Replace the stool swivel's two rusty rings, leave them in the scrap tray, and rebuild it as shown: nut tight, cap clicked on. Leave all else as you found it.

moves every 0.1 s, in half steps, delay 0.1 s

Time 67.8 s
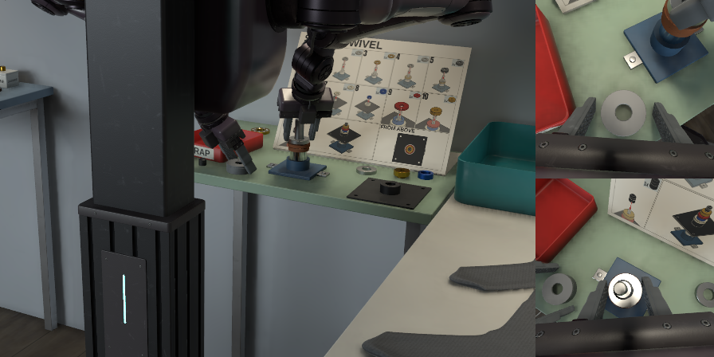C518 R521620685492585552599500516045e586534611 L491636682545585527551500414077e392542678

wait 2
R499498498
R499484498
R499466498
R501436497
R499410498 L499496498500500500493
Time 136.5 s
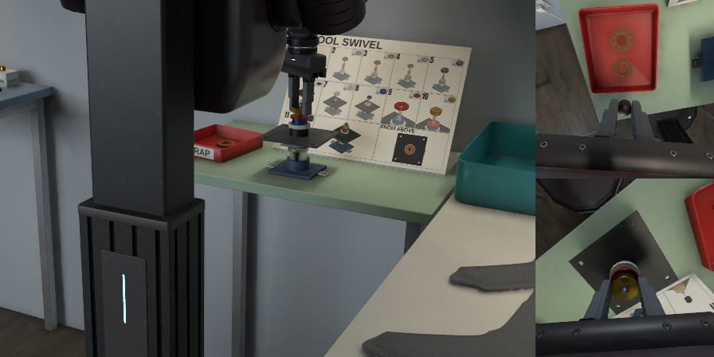C518 R521605684500600500442500582035e551493626 L467603707500600500574500433017e402511680

R501498496500534500500
R501498496500566500500
R501498496500594500500
R501498497500608500500
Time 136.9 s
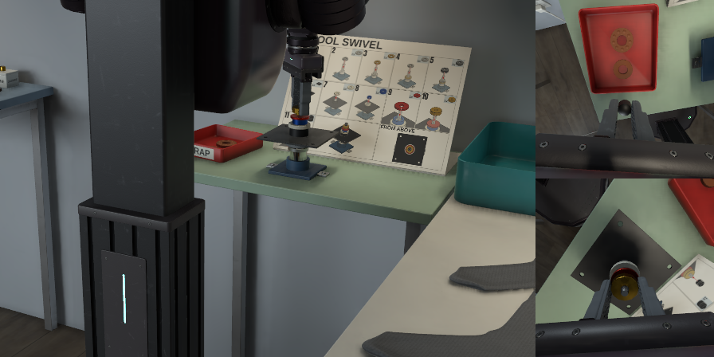C518 R521605684500600500485500599035e555496626 L467603707500600500574500433017e402511680

R501498497500610500500
R501498497500608500500
R501498497500608500500
R501498497500608500500
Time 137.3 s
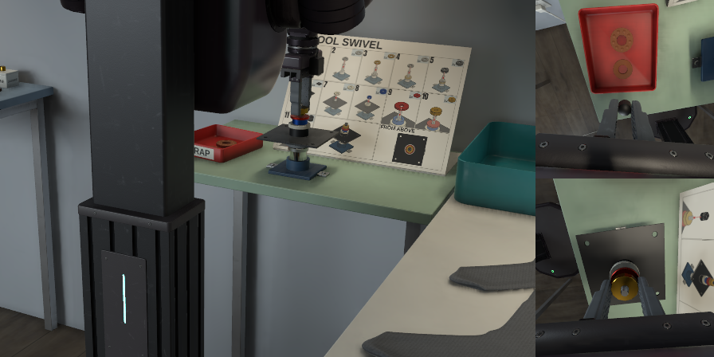C518 R521605683500600500563500577035e560503627 L467603707500600500574500433017e402511680

R501498497500608500500
R501498497502610499500
R501498497502608499500
R501498497500608500500e504520505
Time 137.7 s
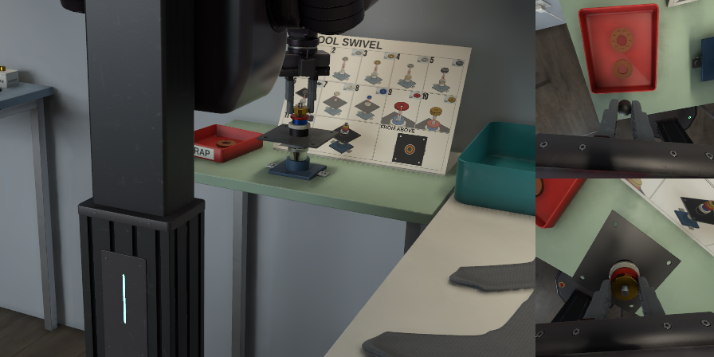C518 R521605683500600500600500506035e564510628 L467603707500600500574500433017e402511680

R501498497500608500500e497504503
R501498497500608500500e497504503
R501498497500610500500e497504503
R503498497500610500500e497504503
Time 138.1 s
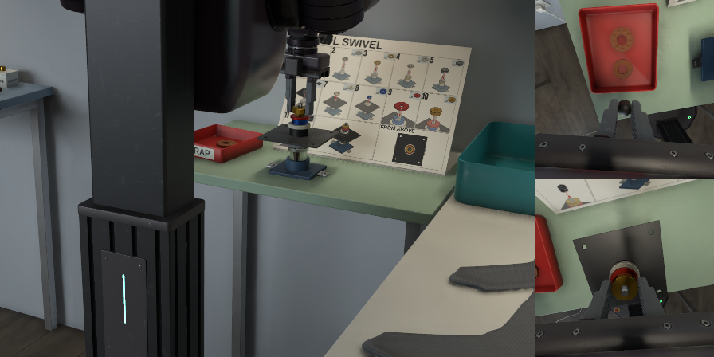C518 R521605683500600500572500430035e564511628 L467603707500600500574500433017e402511680

R503498497499608498500e495502504
R503498497499608498500e491498505
R503498497499610498500e495502504
R503496497499610498500e495502504
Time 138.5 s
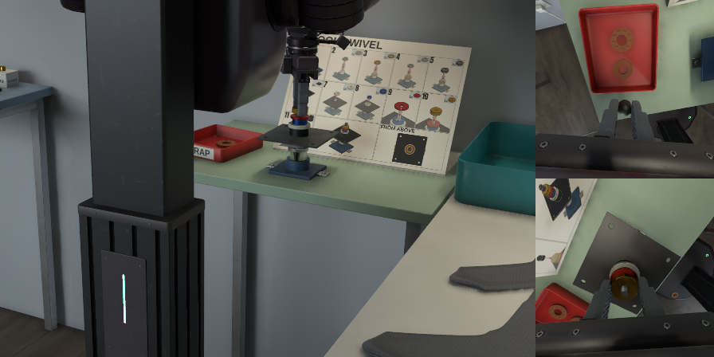C518 R521605683500600500497500400035e564511628 L467603707500600500574500433017e402511680

R503496497500608500500e495502504
R503496497500608500500e492496503
R503496497500608500500e495502504
R503496497500610500500e495500504
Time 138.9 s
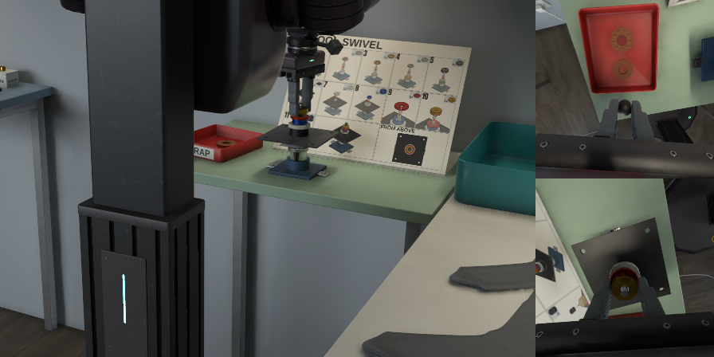C518 R521605684500600500425500434035e564511628 L467603707500600500574500433017e402511680

R503496497500610500500e497504503
R503496495500608500500e495502504
R503496495500604500510e497504503
R503496495500576500500
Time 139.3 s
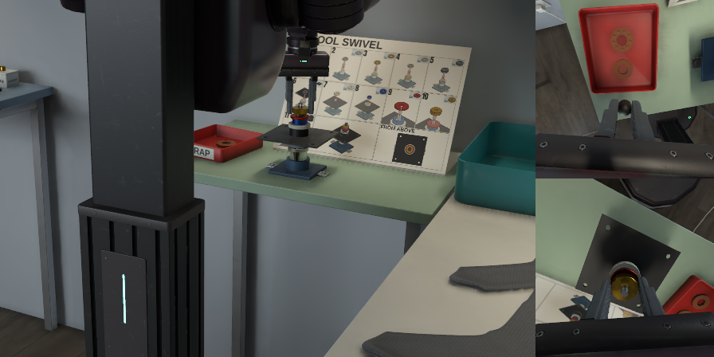C518 R521605684500600500401500510035e565511628 L467603707500600500574500433017e402511680

R503496495500544500500
R501498496500520500500
R499500496500504500500
R499502498500486500500
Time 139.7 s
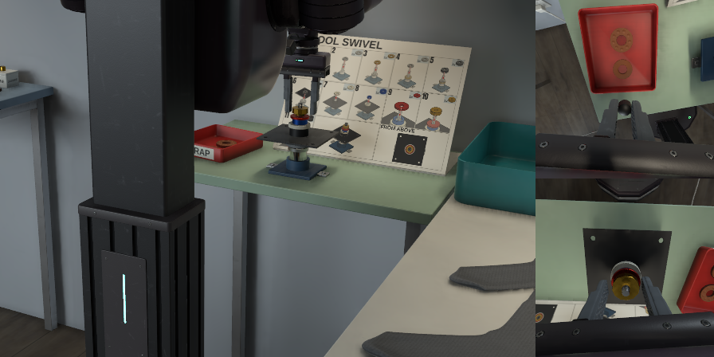C518 R521605683500600500405500531045e565513628 L468602707500600501574500433017e402511680

R501500497500466500500
R501498497500434500500e488482502
R499498498500406500500
R501498496500394500500
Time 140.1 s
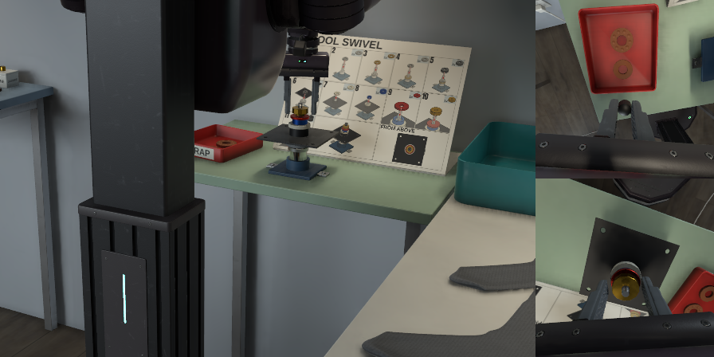C518 R521605684500600500401500484045e563509628 L467603707500600500574500433017e402511680

R501498496500390500500e484474501
R501500497500390500500
R501498497500392500500e479472501
R501498497500390500500
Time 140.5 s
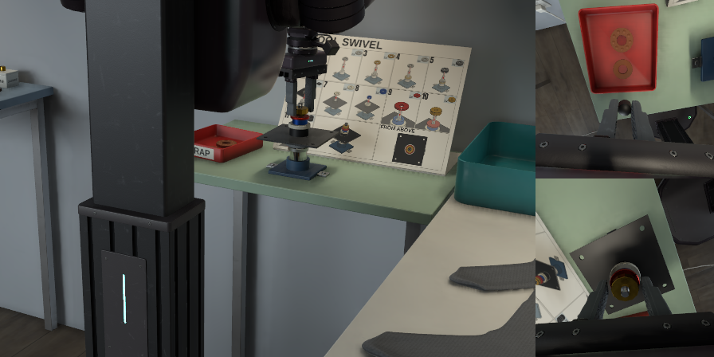C518 R521605683500600500445500416045e560503627 L467603707500600500574500433017e402511680

R501498496500390500500
R501500496500392500500e475474500
R501498497500390500500e479480501
R501496497500390500500e490494501
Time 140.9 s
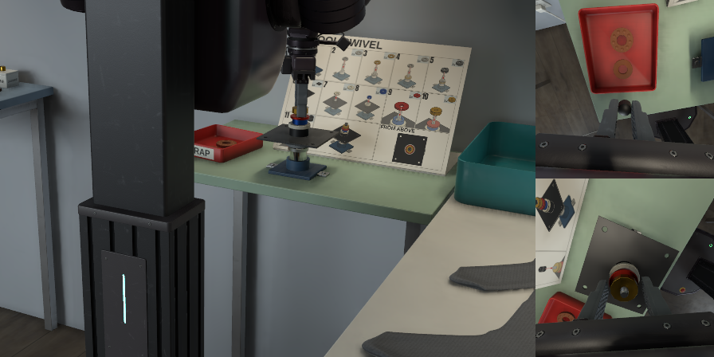C518 R521605683501600500526500404045e556497627 L467603707500600500574500433017e402511680

R501498497501392502500e496502501
R501500497500392500500e499506503
R501498497500392500500e501508504
R499498496500390500500e497502503
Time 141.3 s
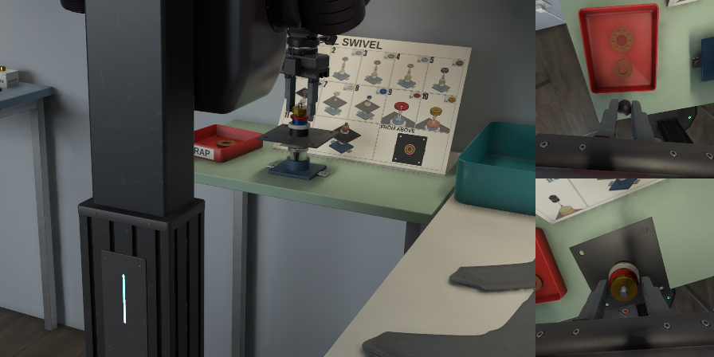C518 R521605683500600500589500454045e556498627 L467603707500600500574500433017e402511680

R499498498500390500500e497502503
R501500497500390500500e499504503
R501500497501392502500e499502503
R501498497500390500500e497502503
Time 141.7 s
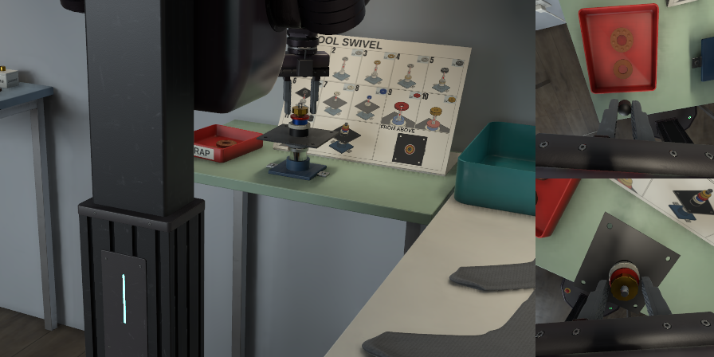C518 R521606684500600500594500535045e556497627 L467603707500600500574500433017e402511680

R501498497500390500500e497502503
R501500496500392500500e496502501
R501498496500392500500e496502501
R501498497500390500500e499506504
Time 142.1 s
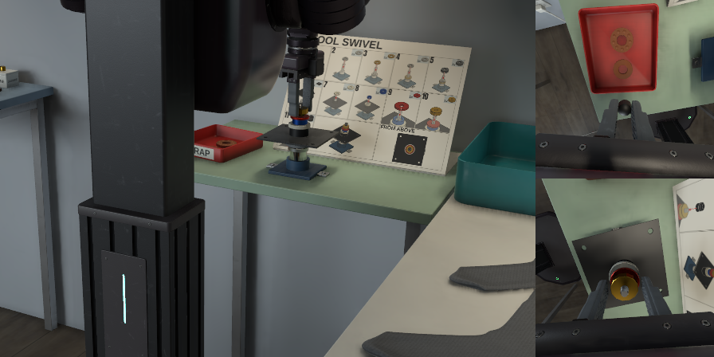C518 R521605683500600500537500593045e555497627 L467603707500600500574500433017e402511680

R501498497500390500500e501508504
R501500497500390500500
R501500496498396501479e484488501
R501498496500424500500
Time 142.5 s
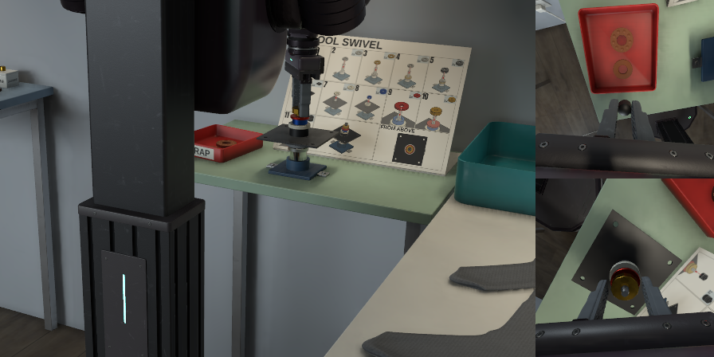C518 R521605683500600500457500590045e554495626 L467603707500600500574500433017e402511680

R501498497500456500500
R501498497500480500500
hold
hold
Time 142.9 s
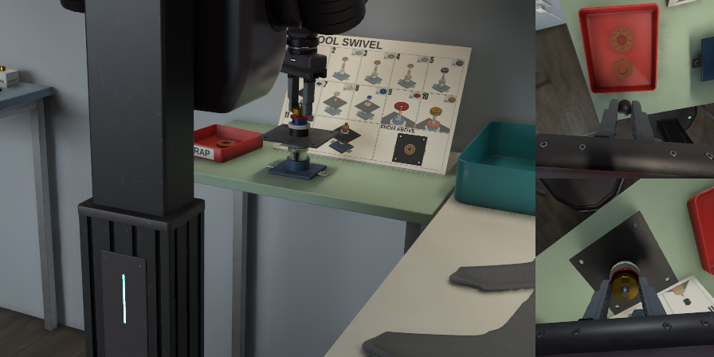C518 R521605684500600500439500579035e553494626 L467603707500600500574500433017e402511680

hold
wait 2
R501500497500514500500
R501500497500534500500
R501500497500566500500
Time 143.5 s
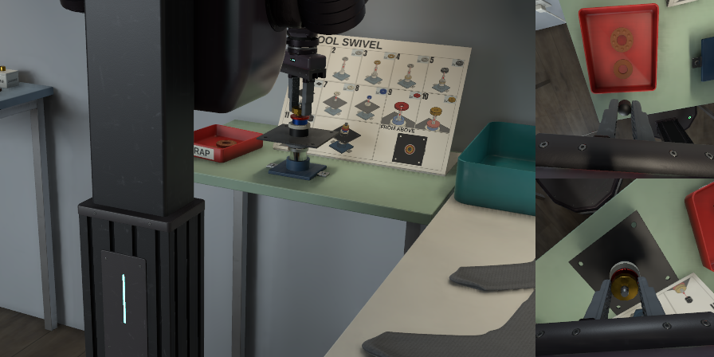C518 R521605684500600500449500586035e554495626 L467603707500600500574500433017e402511680

R501500497500594500500
R501498497500606500500
R501498497500610500500
R501498497500610500500
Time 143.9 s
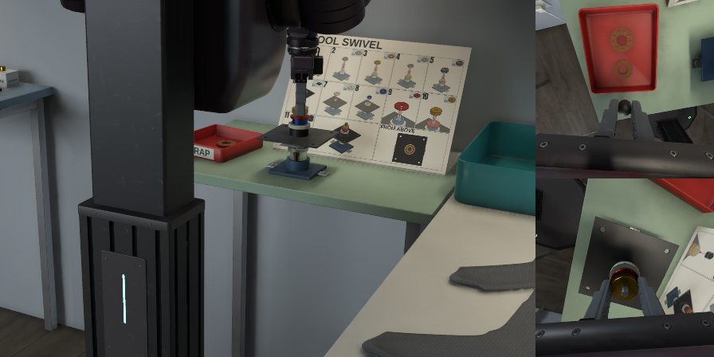C518 R521605683500600500524500597035e559501627 L467603707500600500574500433017e402511680

R501498497500610500500
R501498497500610500500
R501498497500608500500
R501498497502608499500e509526503
